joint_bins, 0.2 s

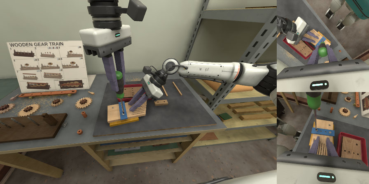R joints 93 48 -96 103 -61 54 -46, 459 -57 62, 0 65 -76, 100 1 0, 30. L joints 123 8 -94 77 122 -98 -60, 423 -12 232, 0 0 -100, -76 65 0, 31. Torso joints 306. Base. Camera 150 -19 424, 74 -17 -65, -23 -97 0

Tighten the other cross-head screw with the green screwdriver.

128 128 128 128 128 128 128 60 138 127 114 130 139 138 214 0 129 128 128 128
